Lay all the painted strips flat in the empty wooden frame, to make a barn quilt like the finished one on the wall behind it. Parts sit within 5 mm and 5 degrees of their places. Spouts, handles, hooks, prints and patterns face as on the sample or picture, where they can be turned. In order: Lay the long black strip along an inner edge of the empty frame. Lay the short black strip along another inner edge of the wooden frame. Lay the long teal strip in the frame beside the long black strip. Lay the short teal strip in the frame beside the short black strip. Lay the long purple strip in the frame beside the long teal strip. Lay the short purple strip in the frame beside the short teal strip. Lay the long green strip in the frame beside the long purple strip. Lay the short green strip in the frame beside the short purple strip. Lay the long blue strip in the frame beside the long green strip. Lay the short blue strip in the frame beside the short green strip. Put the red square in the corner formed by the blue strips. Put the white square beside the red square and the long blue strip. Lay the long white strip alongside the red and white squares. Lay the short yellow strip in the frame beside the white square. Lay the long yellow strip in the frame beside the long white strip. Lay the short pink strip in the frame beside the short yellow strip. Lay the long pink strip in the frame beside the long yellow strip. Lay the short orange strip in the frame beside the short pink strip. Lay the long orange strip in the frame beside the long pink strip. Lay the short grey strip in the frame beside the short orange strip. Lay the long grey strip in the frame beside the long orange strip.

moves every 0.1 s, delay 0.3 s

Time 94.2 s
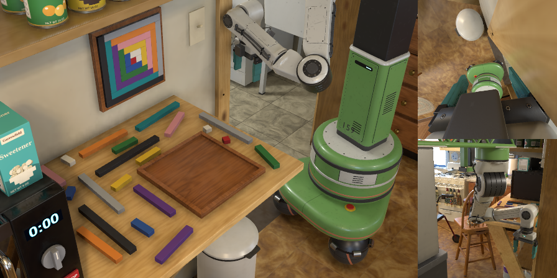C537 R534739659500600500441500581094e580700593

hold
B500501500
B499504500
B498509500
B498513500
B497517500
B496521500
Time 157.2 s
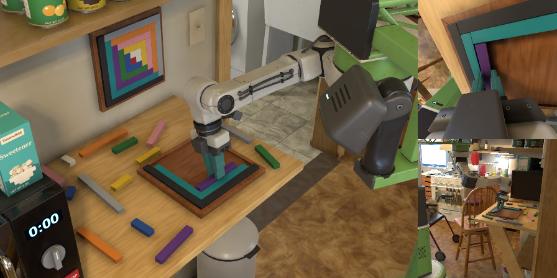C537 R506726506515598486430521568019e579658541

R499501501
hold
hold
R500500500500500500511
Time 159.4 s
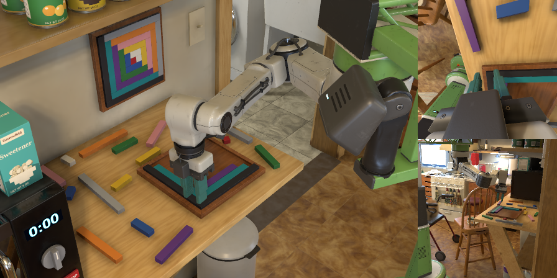C537 R491718470505600496421507561030e546660537

R488507473502497503500
R493508484
R497507492
R499504497
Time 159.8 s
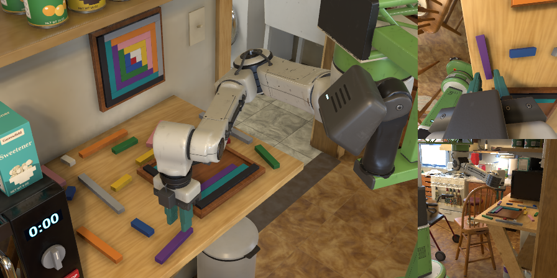C537 R484721453501600500417501556030e528663527

hold
hold
hold
R498507500
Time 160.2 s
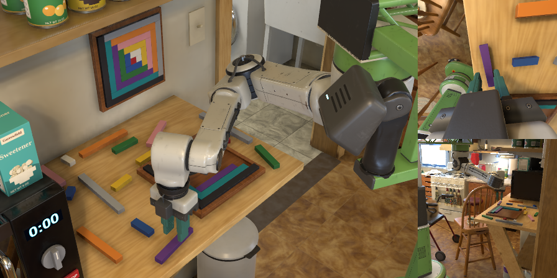C537 R483723451500600500417500556030e526664526

R497514499
R498515499
R499512499
R500508500
R500505500
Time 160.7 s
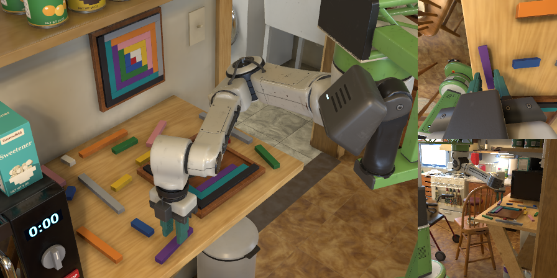C537 R482727451500600500417500556030e526667525

hold
hold
R500500500
hold
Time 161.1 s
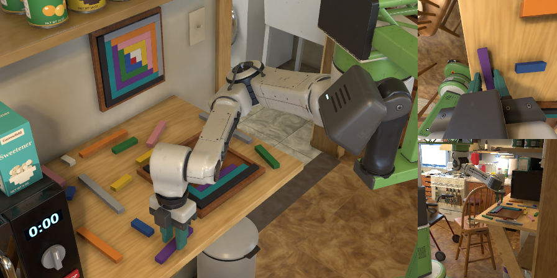C537 R482730451500600500417500556030e526668525

hold
R500500500500500500470
hold
hold
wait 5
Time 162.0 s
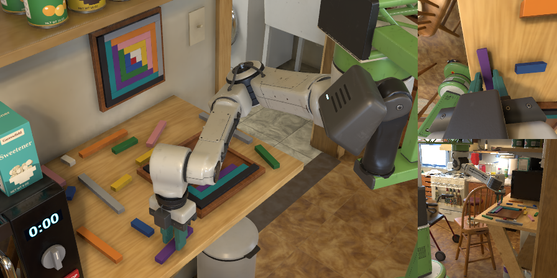C537 R482730451500600500417500556022e526668525

R500494500
R500485500
R501477504500495501500
R502473512499486502500
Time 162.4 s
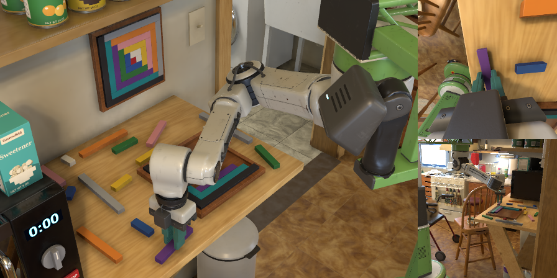C537 R482730451500600500417500556019e526668525

R501474525498477502500
R501480539497470503500e536473525
R502488548497467504500e547477526
R503494552498466505500e551481523
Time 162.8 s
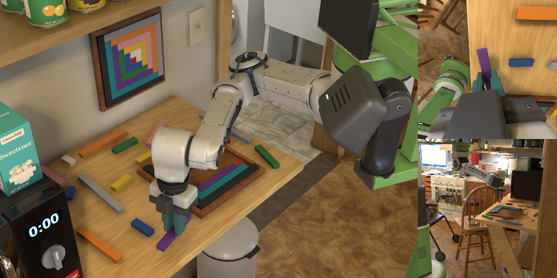C537 R482719456498600498408499540019e530660530

R503497552499466506500e550484518
R503499552499467507500
R503501553500467507500
R503502553501466507500
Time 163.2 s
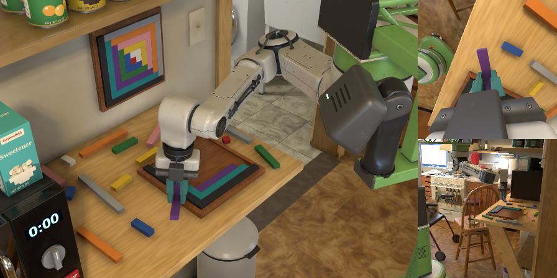C537 R483716474494600493400494498019e545653538

R502503548501468507500
R502505541501473506500
R502507531501479505500
R501508520501485503500
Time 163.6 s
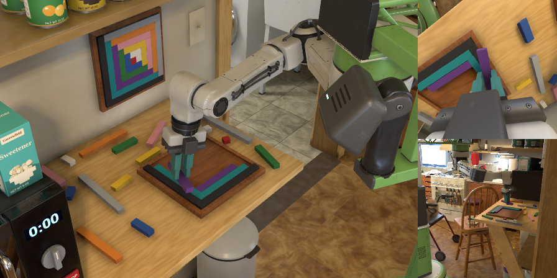C537 R484717499488598488416483448019e568648543

R501507511500492502500
R500505504500497501500
hold
hold
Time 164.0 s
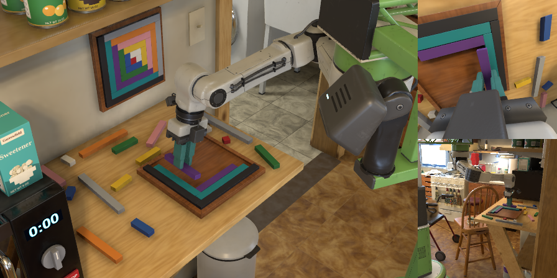C537 R484720509486598485431479431019e574648543

R500500500500499500500
hold
hold
hold
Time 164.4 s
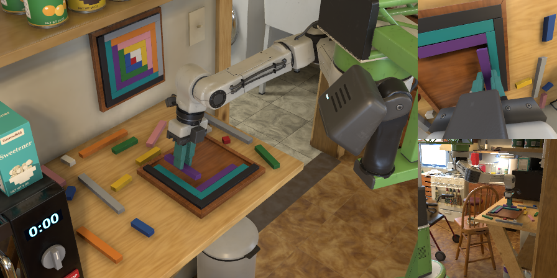C537 R484720509485598485432479430019e574649543

R500506499
R501513499500499500500
R501514498
R501510498
R500507496
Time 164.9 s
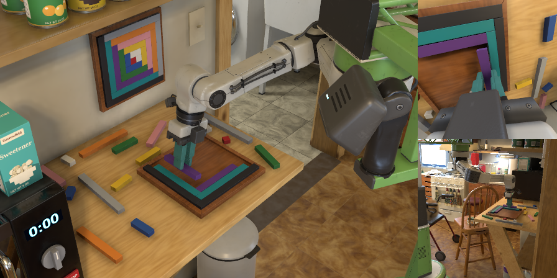C537 R484722509486598485432479429019e574651543

R499504495
R499502495
R500501497
R501501499
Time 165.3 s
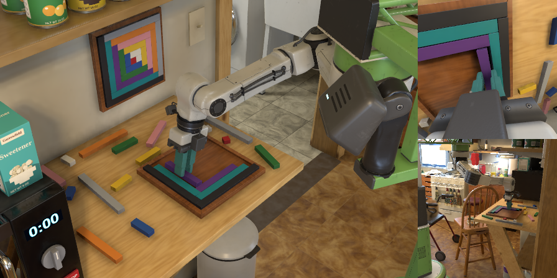C537 R484726508486598485433479429019e573653542

R501501501
hold
hold
hold
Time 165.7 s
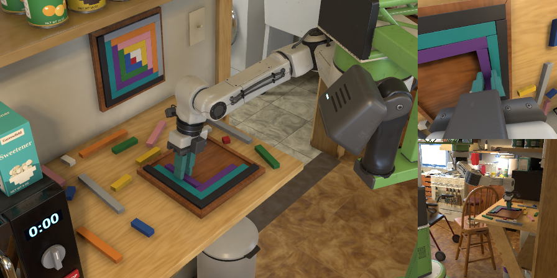C537 R484727507486598485433479429019e573654542

R500500500500500500511
hold
hold
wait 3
R501495501
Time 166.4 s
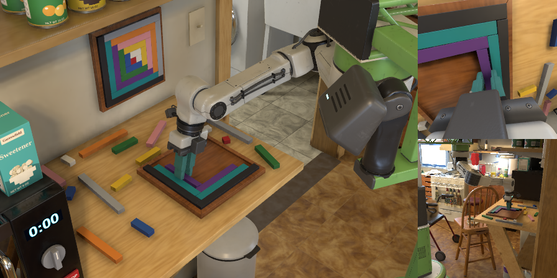C537 R484727507486598485433479429027e573654542

R503486501
R512481505501502499500e510483502
R525481510502505497500e522478502
R540485517502507496500
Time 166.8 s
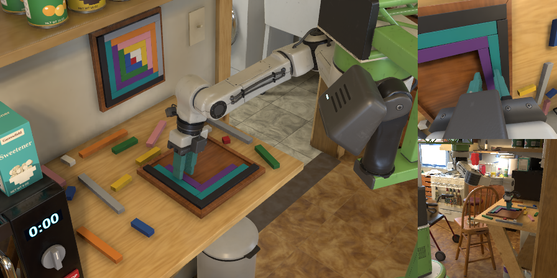C537 R484726507486598485433479429030e573653542

R551490522502507495500
R558495525503508495500
R560498525504509495500
R561500525504509495500
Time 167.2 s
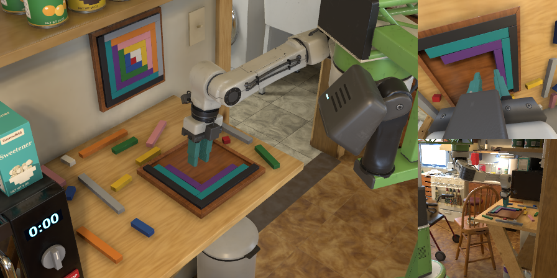C537 R500719514489599489426485434030e588644542

R560502525504509495500
R556504523503508495500e545485480
R547506520503506496500e535488481
R535507516503505497500e525496485
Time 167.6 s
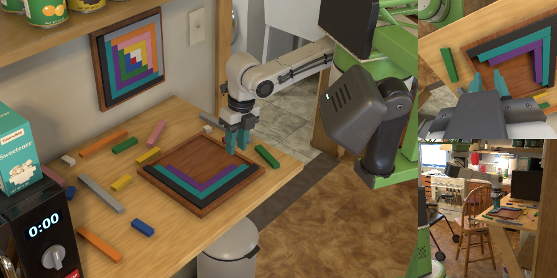C537 R525718525495600496417494444030e611639535

R524509509502504498500e516502490
R513506505501502498500e508500496
R506507502
R501504501
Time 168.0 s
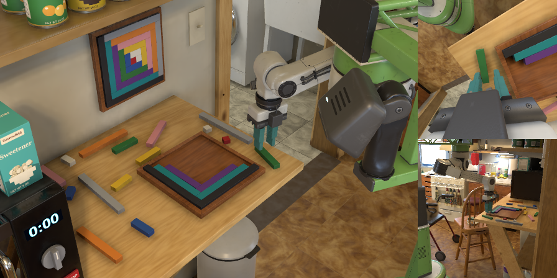C537 R540721531499600500413499450030e622636530

hold
hold
hold
R499503499500501500500
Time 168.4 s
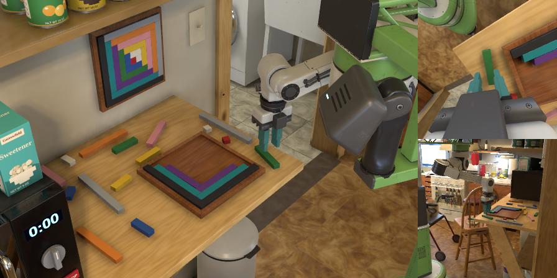C537 R543723532500600500413500451030e624637529

R497506498
R497508498500501500500
R498508499
R499510499
R499511499
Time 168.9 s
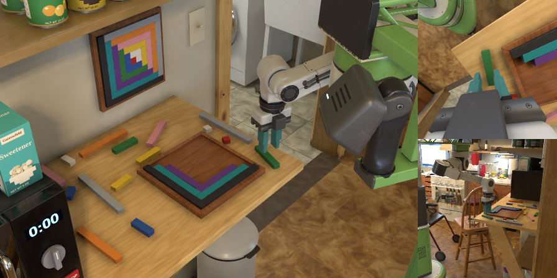C537 R542725532500600500412500452030e623639529

R500509500
R500505500
R500502500
hold
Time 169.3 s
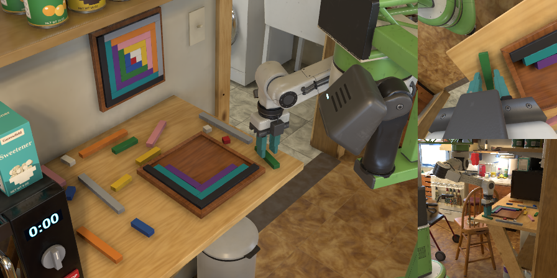C537 R541729532500600500412500452030e622642530

R500500500
hold
hold
R500500500500501500470
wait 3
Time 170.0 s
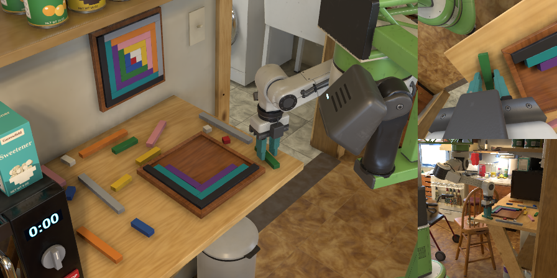C537 R541730532500600500412500453030e622643530

hold
hold
R500495500
R500487500
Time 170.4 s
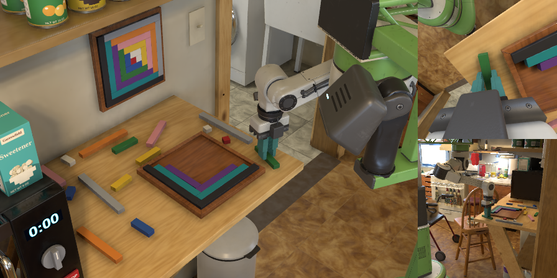C537 R541730532500600500412500453019e622643530

R498480498499504500500
R493477496499512499500
R484478492498520497500
R474483487497526496500
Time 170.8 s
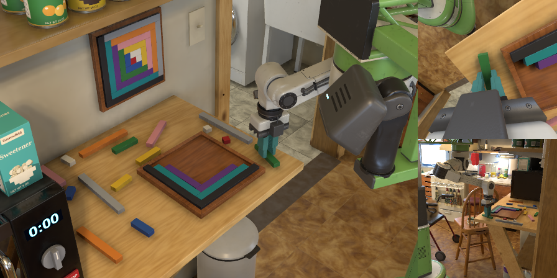C537 R541728532500600500412500453019e622641530

R468489484497530495500
R466494482498531495500
R465497481498531495500
R465499482498530494500
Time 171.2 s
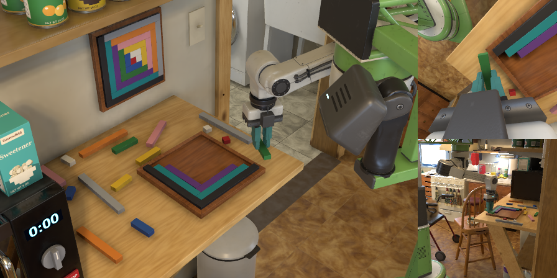C537 R533718527504600496401503483019e612638535

R465500482499530494500
R464501482500531493500e452506510
R467502483500529494500e457504507
R472503486500524495500e464504504
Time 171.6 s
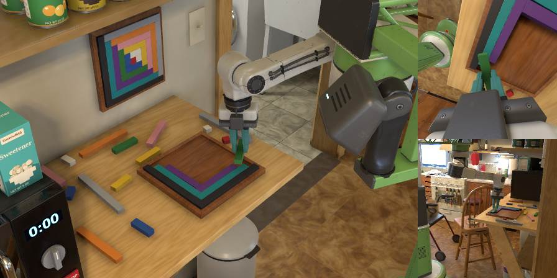C537 R518717520509599491404512527019e593642541

R480504489500518496500
R486505492500513497500
R492505496500508498500
R497503499
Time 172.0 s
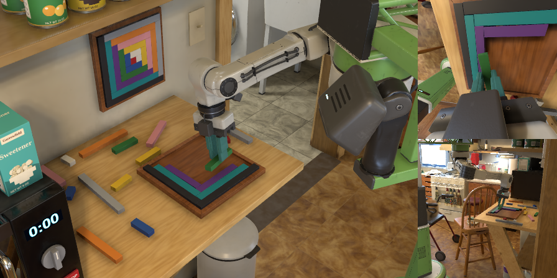C537 R506718513514598487423519561019e578644543

R499502500
hold
hold
hold
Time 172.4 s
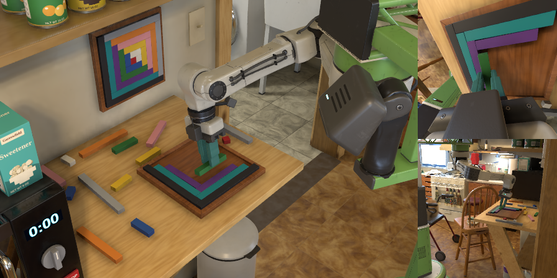C537 R503720511515598485430521568019e575645543

R500506499
R500512497
R500514496
R500511497
